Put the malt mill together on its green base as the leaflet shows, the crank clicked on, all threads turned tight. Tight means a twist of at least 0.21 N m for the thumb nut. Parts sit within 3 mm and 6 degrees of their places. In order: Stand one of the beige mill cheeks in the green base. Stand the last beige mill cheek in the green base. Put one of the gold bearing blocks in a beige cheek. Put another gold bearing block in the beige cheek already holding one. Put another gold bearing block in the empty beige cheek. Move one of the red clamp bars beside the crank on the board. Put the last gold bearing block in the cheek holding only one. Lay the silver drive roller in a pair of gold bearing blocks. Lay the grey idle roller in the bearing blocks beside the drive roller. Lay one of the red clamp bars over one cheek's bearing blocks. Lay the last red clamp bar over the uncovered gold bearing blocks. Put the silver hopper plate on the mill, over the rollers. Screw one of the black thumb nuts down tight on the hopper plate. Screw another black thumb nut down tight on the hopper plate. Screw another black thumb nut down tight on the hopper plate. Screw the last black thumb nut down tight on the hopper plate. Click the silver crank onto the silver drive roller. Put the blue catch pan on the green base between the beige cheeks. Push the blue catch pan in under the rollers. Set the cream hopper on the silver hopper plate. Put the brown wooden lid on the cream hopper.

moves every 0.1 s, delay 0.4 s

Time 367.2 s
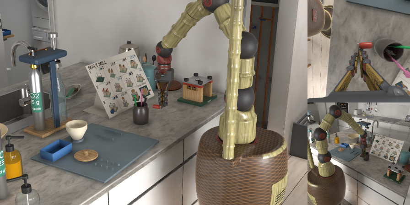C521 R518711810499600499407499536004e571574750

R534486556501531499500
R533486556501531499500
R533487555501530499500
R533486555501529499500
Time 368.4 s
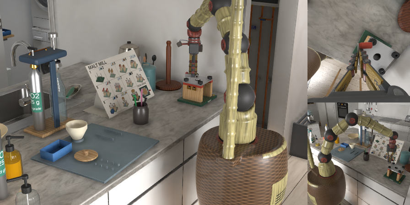C521 R559696880500600499506501600004e581588787

R529507547501515499500
R523524537501511500500
R513537520
R504540506502502500500
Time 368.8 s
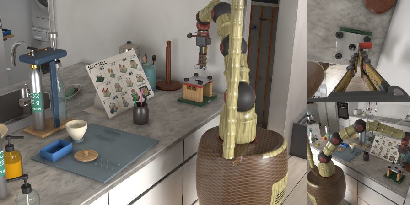C521 R574691907500600499542501591004e587601805

R499536498
R498529496
R499521497
R500514498
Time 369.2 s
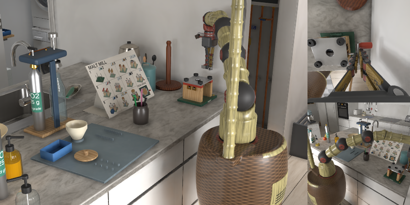C521 R584700924500600499557501582004e591621819

R500506499
R500500498
hold
hold
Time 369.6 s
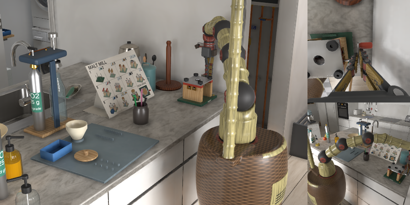C521 R584714924500600500557500582004e590624820

hold
hold
R500498497
R499497496
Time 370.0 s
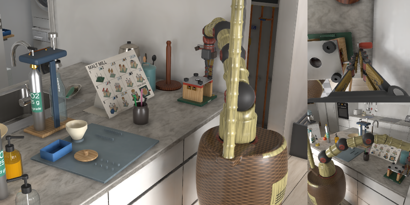C521 R584716924500600501557500582004e590624820

hold
hold
hold
hold
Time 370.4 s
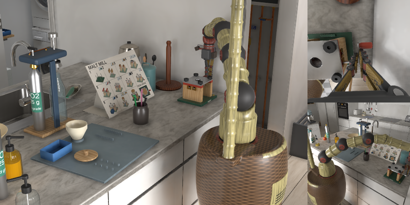C521 R584716924500600500557500582004e590624820

R500498497
R499499495
R498499494500499500500
R497498493
R497497494
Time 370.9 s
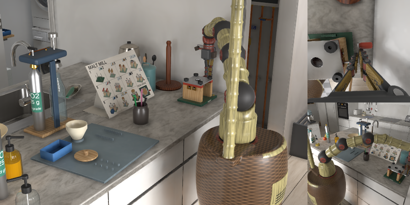C521 R584716923500600500557500582004e590624820

R498497494
R498498493
R497499493
R497499493
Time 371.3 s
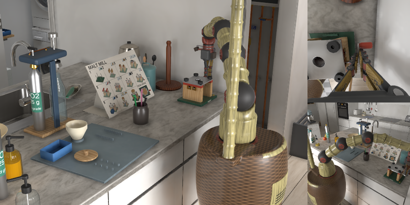C521 R583716922500600500556500583004e590622819

R497499494
R497499494
R497499494
R497499493
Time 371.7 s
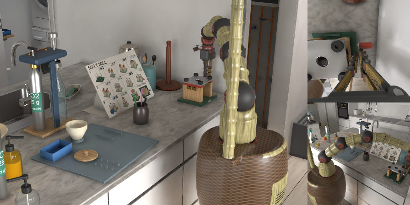C521 R582716920500600500556500583004e589620817

R497499492
R500497498500500500500
R500498498
hold
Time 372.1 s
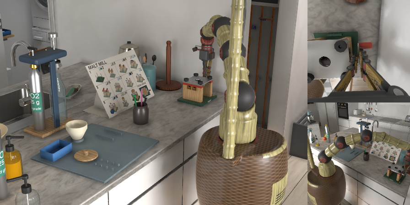C521 R581716918500600501556499583004e589619816

hold
hold
hold
hold
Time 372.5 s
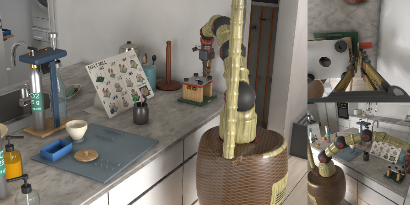C521 R580716918501600501557499582004e588618816

R501499498
R502499499
R503499501
R503499502
R504499503
R504499503
R500498498
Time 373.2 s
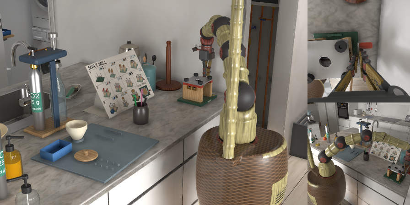C521 R581716918500600501557499582004e589618816

hold
R500499498500500500500
hold
hold
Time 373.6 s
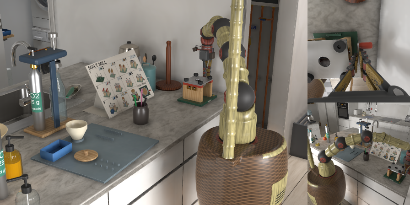C521 R581716919500600500557500582004e589620817

hold
R500499497
R500499496500499500510
R499499496500499500506
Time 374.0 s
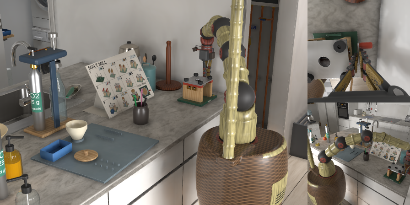C521 R581716919501600500557500582004e589620817

hold
R500499496500500501500
R500499497
hold
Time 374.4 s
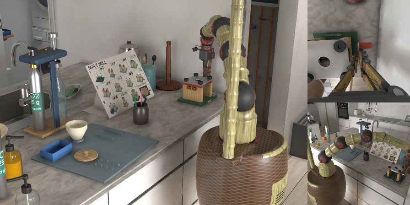C521 R581716919501600500557499582004e589619817

R500495499
R499486498
R499474498
R500457498
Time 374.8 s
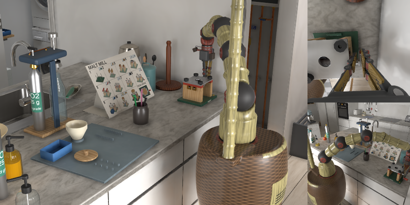C521 R581716918500600500557500582016e589619816

R499448496500499500540
R489446486500495500540
R476454473500489500540
R463470461500483500540
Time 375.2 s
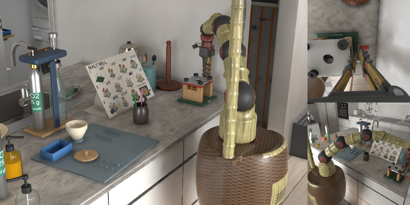C521 R580709918500600500557500582012e589617815

R456486453500478500540
R454496450499474500540
R455497451499472500540
R456498453499471500540
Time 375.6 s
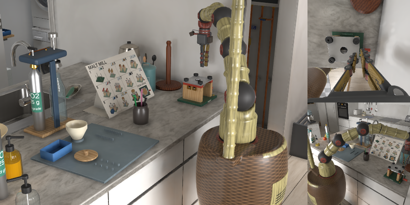C521 R574689911500600501547499588016e587605808

R457497454500469500540
R459497455499469501537
R460497456499469501500
R462498458499469501500
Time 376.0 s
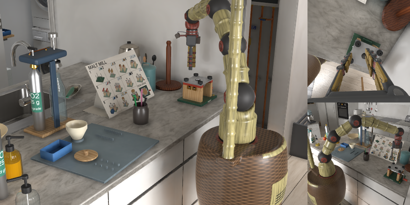C521 R556688893500600501516499599045e579592793

R463497460499469500500
R464497461500469500500
R465498462500469501500
R466497462499469501500
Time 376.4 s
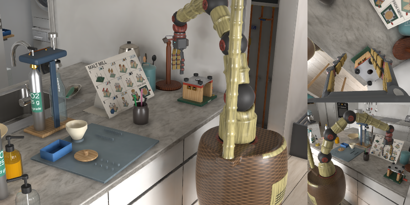C521 R536687872500600501465499594085e574584780

R466497463499469500500
R466497464499470500500
R467498465499470501500
R468498465500469501500
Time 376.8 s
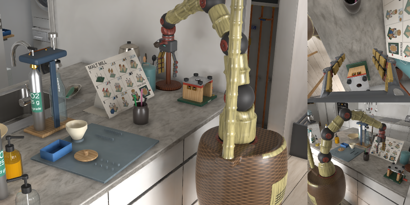C521 R521687855500600501426499568091e570580770

R468498465500469501500
R468498465500470500500
R468498466499470500500
R469499466499469501500
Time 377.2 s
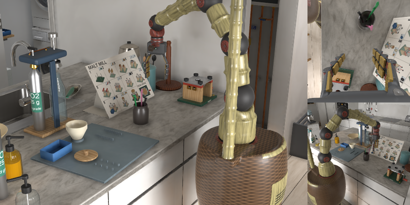C521 R506687840499600501404499528091e566578763

R469499466499469501500
R469498466500469501500
R469498466500469501500
R469498466500470501500
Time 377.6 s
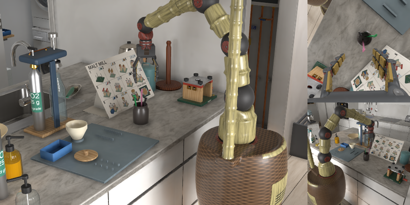C521 R492686825500600500402500482091e561577757

R468498466499470500500
R468499466499469500500
R468500466499469501500
R468501465500470501500
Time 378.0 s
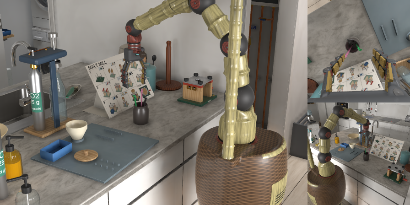C521 R479687811499600501421500439091e557577752

R468502465500470501500
R467504464500469501500
R465506463499469501500
R464507462499469501500
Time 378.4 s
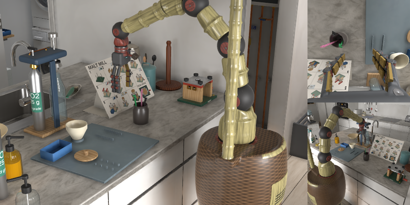C521 R466687798500600500451500413091e550578748

R464508461500469501500
R463508459500470501500
R461508457500470501500
R459509456500470501500
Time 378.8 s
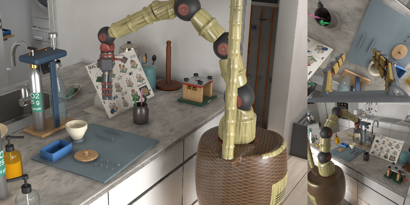C521 R449689780500600500501500400091e541581743

R457510455500470501500
R456510454499472501500
R457510454499474501500
R459513456500477501500
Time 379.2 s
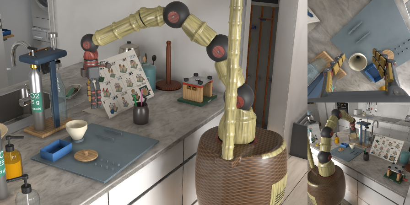C521 R432694762500600501545500411091e530588738

R463519460500481501500
R474528471499487501500
R486536483499493501500
R495535494
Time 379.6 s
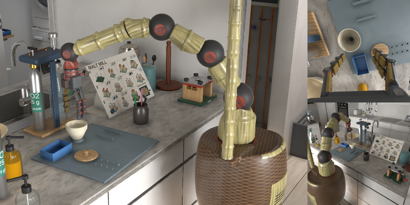C521 R412699742500600500577500436091e515599731

R500529500
R502519502
R503513501
R502506500
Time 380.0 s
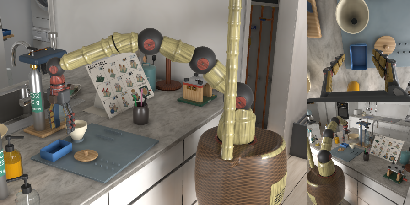C521 R402710730501600500587499450091e504612725

hold
hold
hold
hold
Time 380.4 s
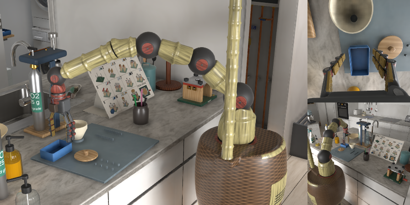C521 R402721730500600500587500450091e502616725

hold
R503498501
R503498502
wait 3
R503505501
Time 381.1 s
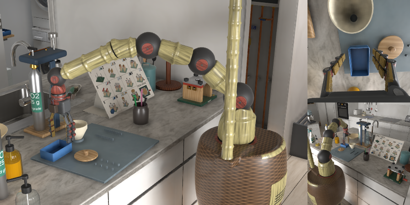C521 R402721730500600500587500450091e502616725

R503513501
R503517501
R502516500501500501500
R503513500
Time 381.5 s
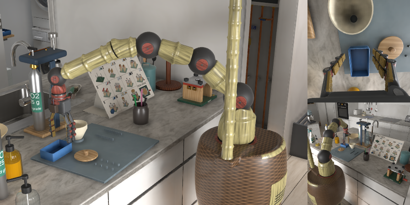C521 R402721731500600500587500450091e502616725

R502508500
R502502500
hold
hold
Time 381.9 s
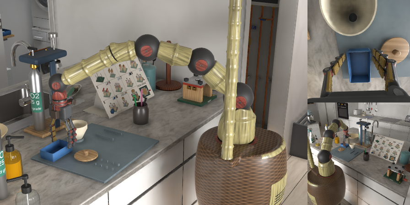C521 R402728731500600500587501450091e501619725

R501497500500500500484
hold
hold
hold
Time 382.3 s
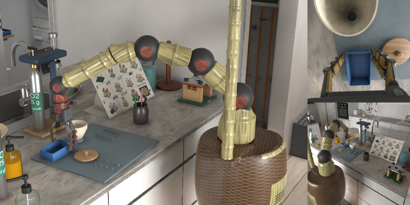C521 R403731731499600501587501450091e501620725

hold
hold
R502497500
R502491500
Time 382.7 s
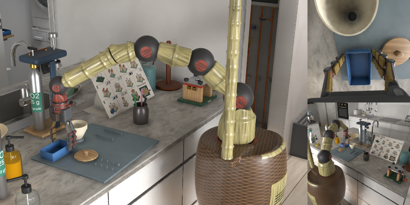C521 R402731731499600501587501450086e500620725

R501485501500500500496
R501481501
R502482500
R502485500
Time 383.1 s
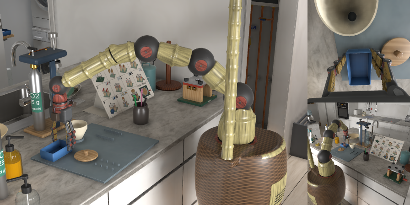C521 R403731731500600501587501450078e500620725

R502488500
hold
hold
hold
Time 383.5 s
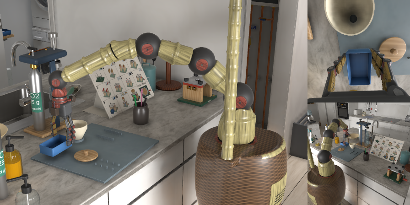C521 R402724731499600501587501450077e502617725

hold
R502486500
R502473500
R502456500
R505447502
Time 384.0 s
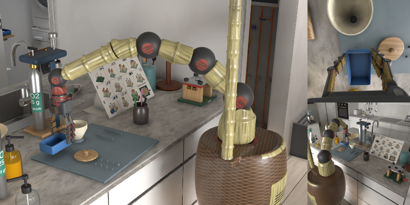C521 R402722731500600501587501450077e502616725

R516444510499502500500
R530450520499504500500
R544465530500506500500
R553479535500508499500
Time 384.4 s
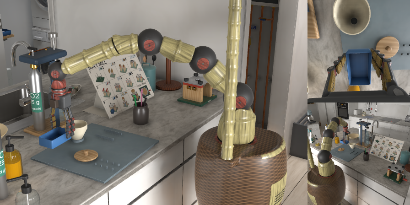C521 R403713731499600501587501450077e505612725

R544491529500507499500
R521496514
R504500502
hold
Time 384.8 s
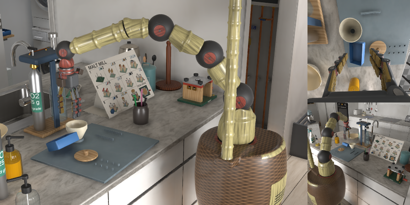C521 R411694737498600500585502447074e517596728

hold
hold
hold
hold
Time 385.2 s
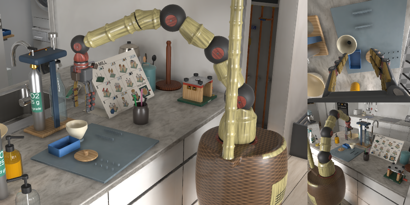C521 R425691746498600500580501441074e525590731

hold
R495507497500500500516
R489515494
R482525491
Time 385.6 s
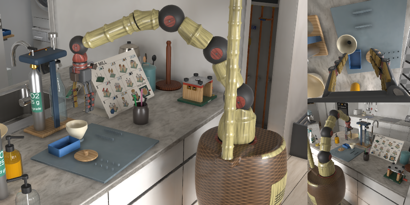C521 R424691746499600501580501441074e525590731

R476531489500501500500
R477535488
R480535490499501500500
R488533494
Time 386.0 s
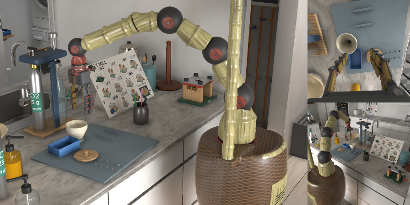C521 R422694745499600501580501441074e522593731

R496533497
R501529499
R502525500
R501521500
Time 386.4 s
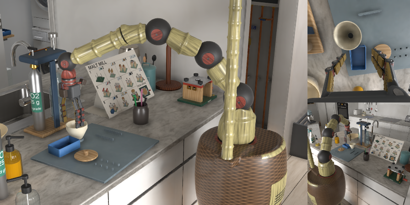C521 R411709740501600500580499440089e511605729

R502521500
R501516500
R502511500
R502504500
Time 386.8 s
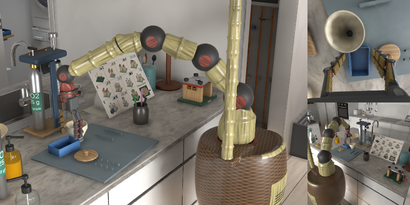C521 R410723739500600500580500439090e506611729

hold
hold
R502498501500500500485
hold
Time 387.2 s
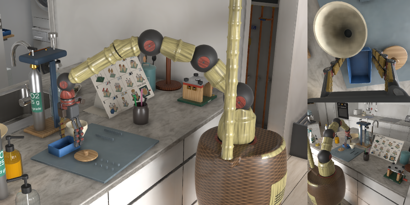C521 R410731739500600500580500440090e504615730

hold
hold
hold
hold
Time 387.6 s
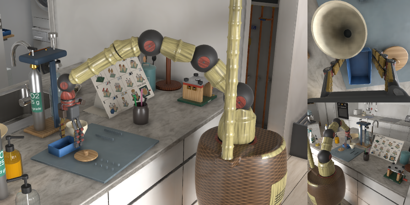C521 R410731739500600500580500440090e504615730

hold
hold
R501497499500500500495
R497493494
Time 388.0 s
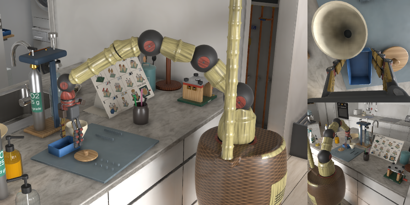C521 R410731739500600500580500440078e504615730

R494488490
R495482492
R498477496500500501500
R500477499
R502483500
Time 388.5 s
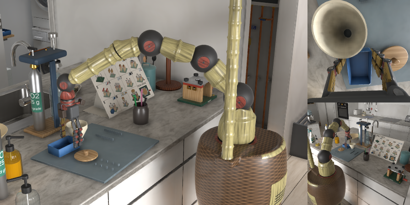C521 R409731738501600500580499440078e504615729

R502492500
hold
R501498500
hold
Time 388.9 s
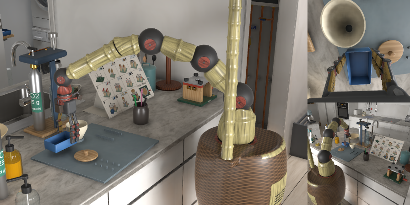C521 R407723736500600500580500440077e505612728

hold
hold
R501486500
R501473500
